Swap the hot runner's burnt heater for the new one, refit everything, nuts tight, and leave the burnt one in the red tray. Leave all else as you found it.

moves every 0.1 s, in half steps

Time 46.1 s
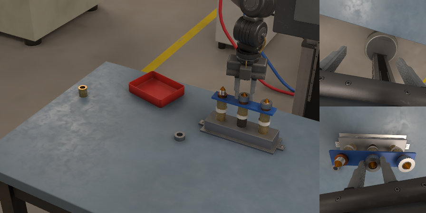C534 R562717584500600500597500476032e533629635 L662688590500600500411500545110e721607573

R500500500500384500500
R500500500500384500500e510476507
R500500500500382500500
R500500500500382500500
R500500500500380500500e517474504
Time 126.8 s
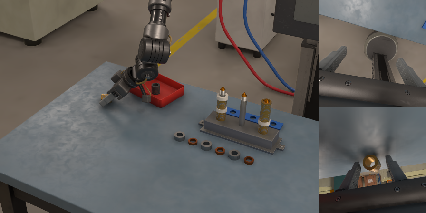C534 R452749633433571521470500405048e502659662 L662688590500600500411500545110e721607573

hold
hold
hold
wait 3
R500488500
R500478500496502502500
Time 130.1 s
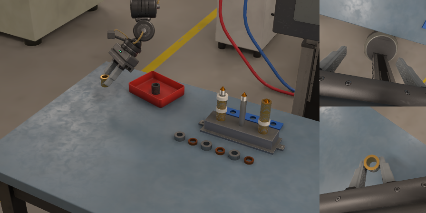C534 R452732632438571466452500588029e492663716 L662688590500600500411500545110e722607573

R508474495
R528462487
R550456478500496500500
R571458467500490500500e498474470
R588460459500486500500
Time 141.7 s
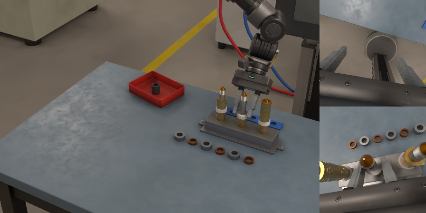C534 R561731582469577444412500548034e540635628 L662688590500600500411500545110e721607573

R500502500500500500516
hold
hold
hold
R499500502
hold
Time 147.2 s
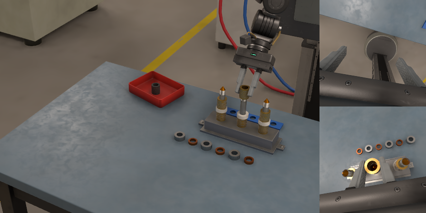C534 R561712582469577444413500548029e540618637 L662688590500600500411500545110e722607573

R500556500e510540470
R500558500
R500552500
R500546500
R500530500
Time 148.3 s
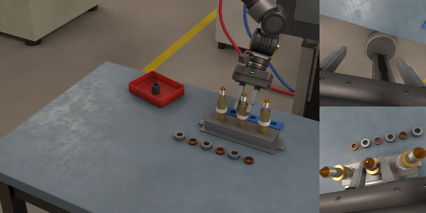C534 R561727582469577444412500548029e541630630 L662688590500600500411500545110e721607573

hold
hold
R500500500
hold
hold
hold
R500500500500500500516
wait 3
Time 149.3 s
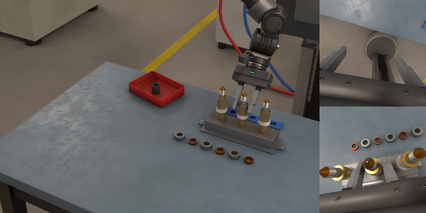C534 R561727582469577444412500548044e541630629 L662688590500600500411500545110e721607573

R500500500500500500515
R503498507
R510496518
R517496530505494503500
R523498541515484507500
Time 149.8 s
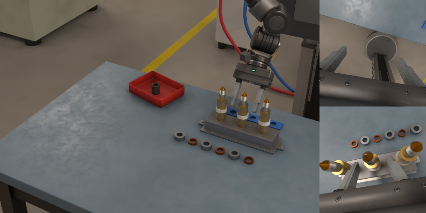C534 R563726585469577444412499547059e543629629 L662688590500600500411500545110e721607573

R525504542530466512500
R523514539543446518500
R518522535550432518500
R517524532550428515500e470504517
R517526530547426512500e475506513
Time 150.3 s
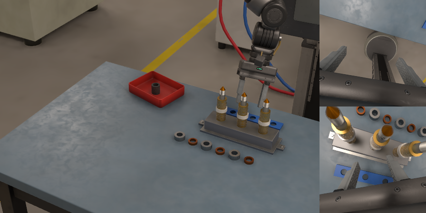C534 R569730595480591463403477496059e538628632 L662688590500600500411500545110e722607573

R518528528545422508500e477514509
R516530527544420502500e478520508
R514530526542418498500e483520504
R513532528535422494500e486520500
R513532528530428491500
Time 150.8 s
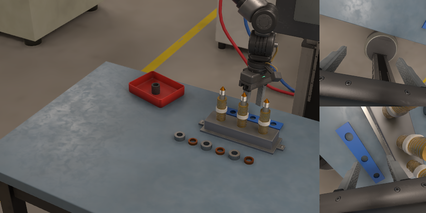C534 R573738602495599491433490427059e533632633 L662688590500600500411500545110e722607573

R514530523522448492500
R512530518
R505520510503494499500
R501510506
hold
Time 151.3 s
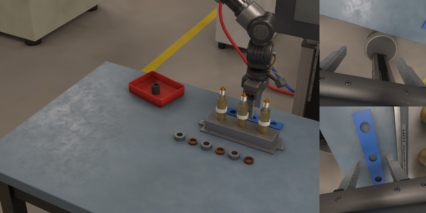C534 R575744606500600500452500412059e533637632 L662688590500600500411500545110e721607573

hold
R500500500
R500508500
R500520500
R501528498
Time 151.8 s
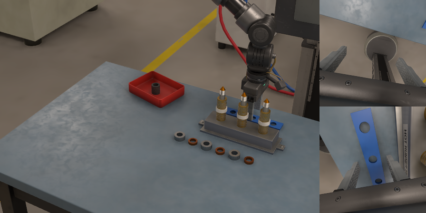C534 R575746606500600500451500413059e533639631 L662688590500600500411500545110e721607573

R501530498
R500522500
R500512500
hold
hold
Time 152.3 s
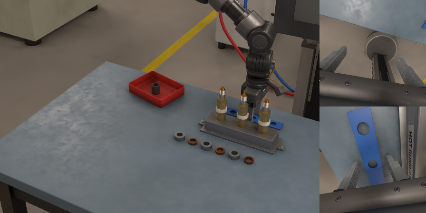C534 R575751606500600500451500413059e533643630 L662688590500600500411500545110e721607573

R500500500498500499470
hold
R500500500500500500500
hold
hold
hold
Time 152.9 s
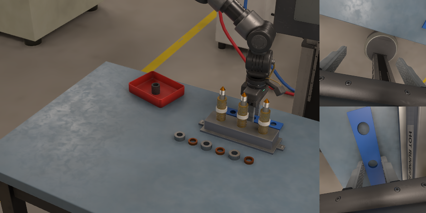C534 R575751606500600500451500413037e533643630 L662688590500600500411500545110e721607573

R500498500500500500492
hold
hold
R499500502
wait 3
R500488500
R500474500
R500452500
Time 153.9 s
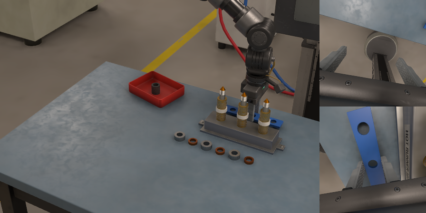C534 R575748606500600500451500413037e533641631 L662688590500600500411500545110e721607573

R502434501
R500414500e501430527
R500404500e504422534
R499398497
R497398493
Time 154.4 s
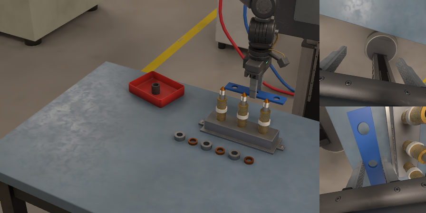C534 R575724606500600499451500413037e533624638 L662688590500600500411500545110e722607573

R492402487
R487412480
R483434470
R480454461
R474478452
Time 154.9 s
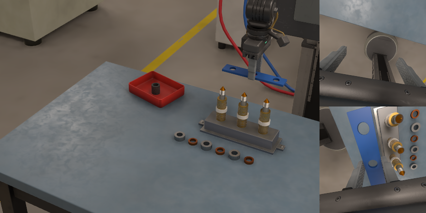C534 R571706600500600500452500413037e535612645 L662688590500600500411500545110e722607573

R471494445e517500485
R468508443
R468512443
R474514455
R482512472
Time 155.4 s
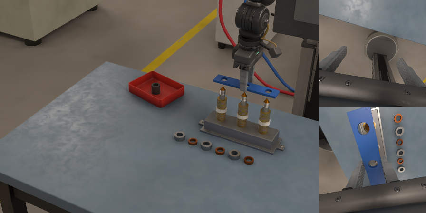C534 R563707586500600500451500413037e539615640 L662688590500600500411500545110e721607573

R493506488
hold
R500498500
hold
R500502500
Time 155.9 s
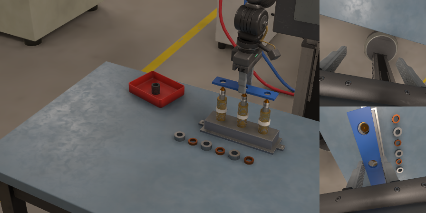C534 R562708584500600500452500413037e539616639 L662688590500600500411500545110e721607573

R502510501
R502522501
R500538500
R500548500
R500546500
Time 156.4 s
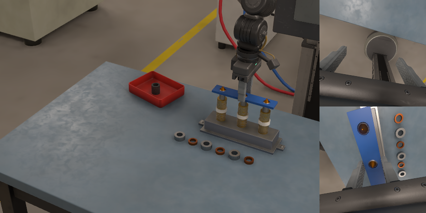C534 R563717584500600500451500413037e538621636 L662688590500600500411500545110e722607573

R499538502
R499524502
R499512502
hold
R500502500500500500516
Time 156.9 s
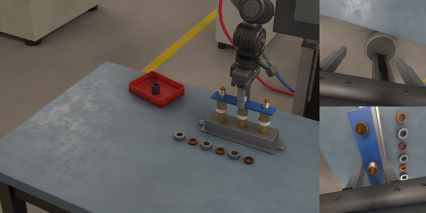C534 R562722584500600500451500413037e537625635 L662688590500600500411500545110e722607573

hold
hold
hold
hold
R502498501
hold
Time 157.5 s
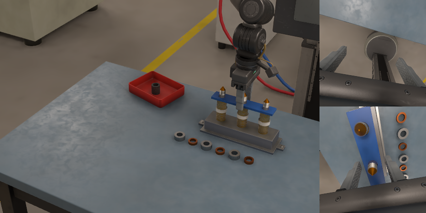C534 R563722584500600500451500413053e537625635 L662688590500600500411500545110e721607573

hold
hold
R500488500
R497472501
R496448500
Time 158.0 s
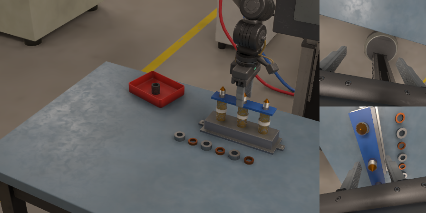C534 R562719584500600500452500413053e537623636 L662688590500600500411500545110e722607573

R493432500500502500497
R483430496
R473438494
R462458489
R451480487
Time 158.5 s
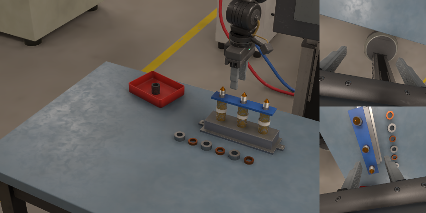C534 R557703583500600500451500413050e538614641 L662688590500600500411500545110e721607573

R436506485502502501500
R425526483e478532493
R419550481e468556487
R418566480500502500500e467566485
R425580483e471572482
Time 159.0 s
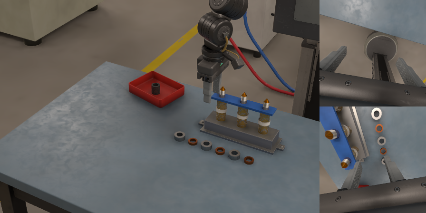C534 R536714577501600500449501414050e532624638 L662688590500600500411500545110e722607573

R436588485e473578483
R452594490499502502500e478580483
R465598492e484578485
R477594495e487576487
R488580497
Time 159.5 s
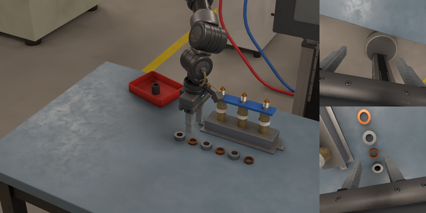C534 R525739575500600501449501414050e527645634 L662688590500600500411500545110e722607573

R494558498
R498536499
R500516500
hold
hold
hold
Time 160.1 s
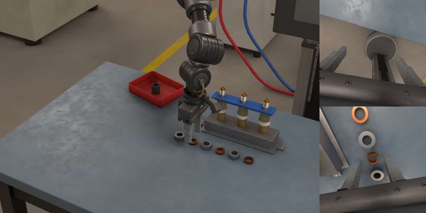C534 R525746575500600500449500414050e527652633 L662688590500600500411500545110e722607573

R500506500
R503516499
R502522501
R500522500
R500518500
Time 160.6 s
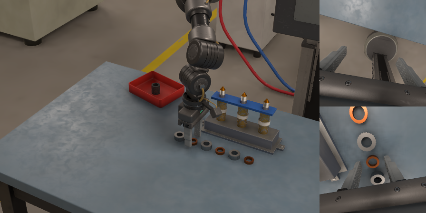C534 R525750575500600500449500414050e527654632 L662688590500600500411500545110e722607573

R502510501
hold
R500500500
hold
R500500500500500500472
hold
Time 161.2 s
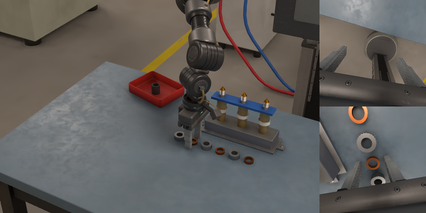C534 R525751575500600500449500414050e527655632 L662688590500600500411500545110e722607573

hold
hold
hold
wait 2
R500500500500502500492
hold
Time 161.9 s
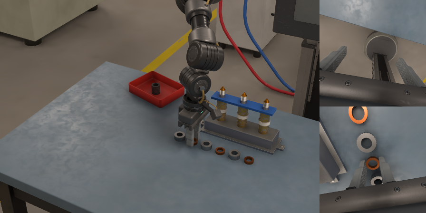C534 R525751575500600500448500414028e527655632 L662688590500600500411500545110e722607573

R500500500500500500500
hold
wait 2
R500486500
R500468500
R500442500
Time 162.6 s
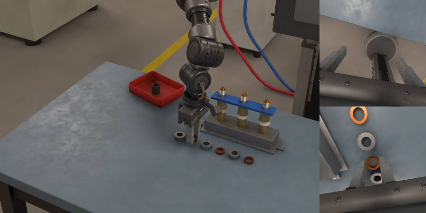C534 R525747575500600500448500414028e527653632 L662688590500600500411500545110e722607573

R502422504
R506402506
R511390509
R521388516
R530394524
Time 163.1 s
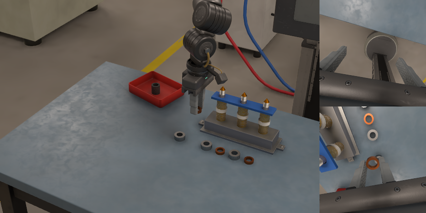C534 R527723577500600500448500415028e527636637 L662688590500600500411500545110e722607573

R542408534
R554422542e499432538
R561444549e499440538
R565462551
R556486543
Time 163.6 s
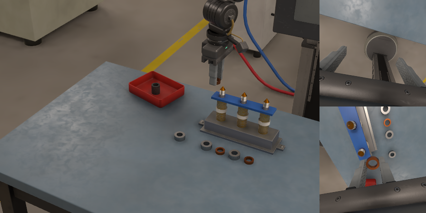C534 R543704589499600500448499414028e526621646 L662688590500600500411500545110e721607573

R542504532
R524522518
R512528508
R505520503
hold
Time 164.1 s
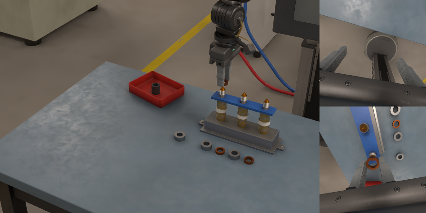C534 R547708592500600500448500414028e524622647 L662688590500600500411500545110e722607573

hold
hold
R500508500
R500520500
R500536500
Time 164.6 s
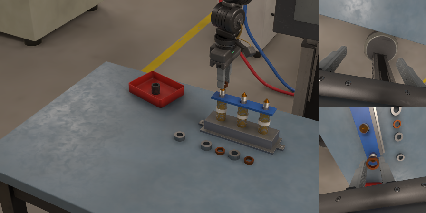C534 R548711593500600500448500414028e524624647 L662688590500600500411500545110e722607573

R499544502
R499540502
R500530500
R500520500
R500510500
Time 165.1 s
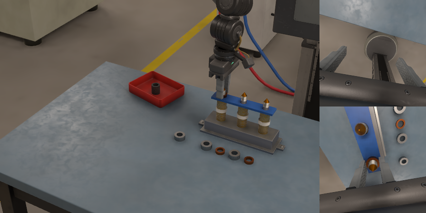C534 R547720593500600500448500414028e522629645 L662688590500600500411500545110e722607573

R500504500
R500502500500500500516
hold
hold
hold
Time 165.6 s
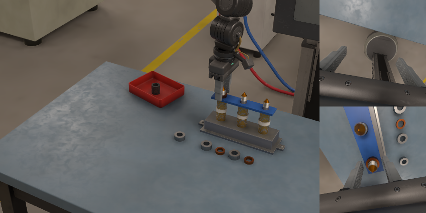C534 R547720593500600500448500414044e522630645 L662688590500600500411500545110e722607573

hold
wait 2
R500486500500500500507
R501468498
R500446493
R500434488
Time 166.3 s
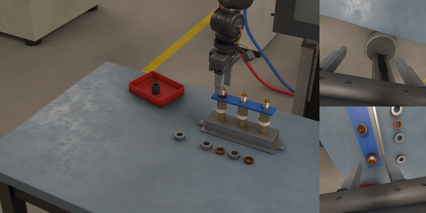C534 R547712591500600500448500414051e523626646 L662688590500600500411500545110e722607573

R499438476
R496454462500498500500
R495480445
R494502432
R493528426
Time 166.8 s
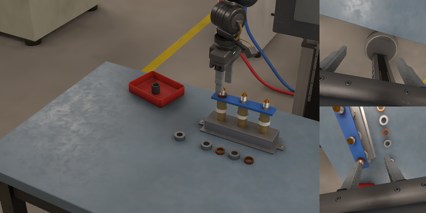C534 R546705578500600500449501414051e532622639 L662688590500600500411500545110e721607573

R493548426
R495572435
R495592449
R497608465
R497612479497498501500
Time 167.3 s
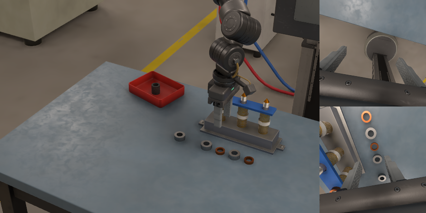C534 R545727565500600501449501414051e542638625 L662688590500600500411500545110e721607573

R499602490
R499588497
R500566500
R500542500
R500520500
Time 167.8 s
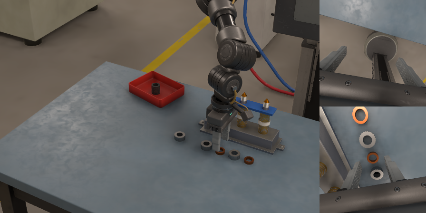C534 R545744564500600500450500414051e542652622 L662688590500600500411500545110e722607573

hold
hold
hold
hold
R500508500
R500518500
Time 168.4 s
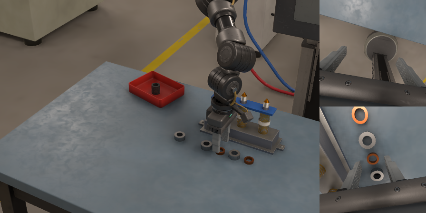C534 R545746564500600500450500414051e542653622 L662688590500600500411500545110e722607573

R500524500
R500524500
R501516498
R501508498
hold
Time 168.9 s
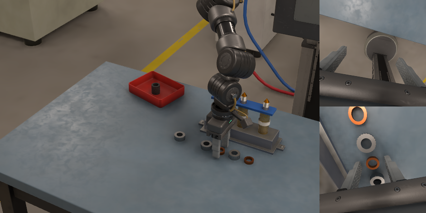C534 R545751563500600500450500414051e543656621 L662688590500600500411500545110e722607573

hold
R499500502500500500471
hold
hold
hold
hold
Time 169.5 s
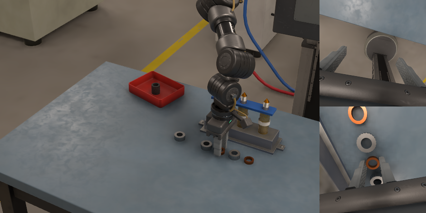C534 R545751564500600500450500414028e543656622 L662688590500600500411500545110e722607573

hold
hold
R500500500500500500492
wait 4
R500486500
R500470500
R500444500
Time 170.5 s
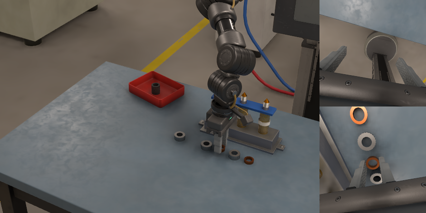C534 R545748563500600500450500414028e542654622 L662688590500600500411500545110e722607573

R502422501
R504402505
R508390510
R516388520
R524392530
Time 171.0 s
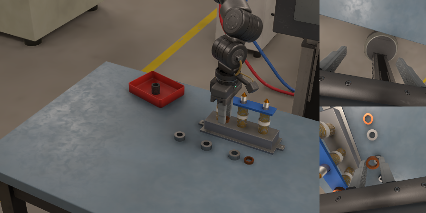C534 R547720566500600499450499414028e541637626 L662688590500600500411500545110e722607573

R533406541
R541420550
R549442558e489438538
R552460560e492442538
R545486553e493466526
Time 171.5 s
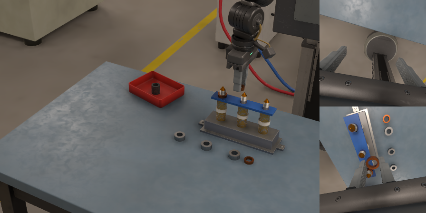C534 R559704580499600499450499413028e538620637 L662688590500600500411500545110e721607573

R533506538
R519522522
R508526510
R502520504
hold
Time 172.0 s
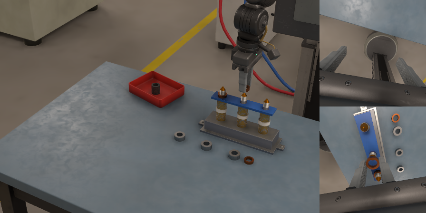C534 R562708584500600500450500414028e536620638 L662688590500600500411500545110e722607573

hold
hold
R500508500
R498520499
R500534500
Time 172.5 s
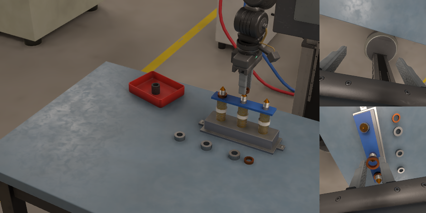C534 R562711584500600500450500414028e536622637 L662688590500600500411500545110e721607573

R500542500
R500540500
R500532500
R500520500500500500500
R502510501
